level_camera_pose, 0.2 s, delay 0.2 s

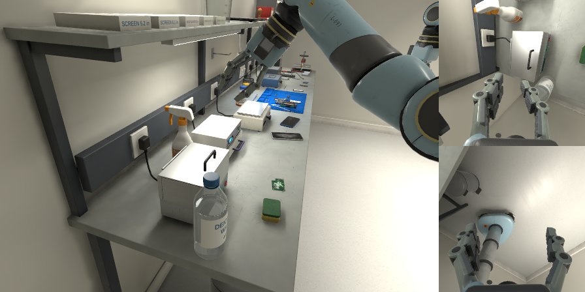R 666 209 850, 0 100 0, 91 0 42, 104. L 34 157 566, -54 82 19, 78 57 -27, 32. Camera 1308, 2 47 88, 100 -4 0
R667552463500600500591500542104 L508539391446582519578557473032

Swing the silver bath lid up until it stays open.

R667556463 L509543392446582519578557474032
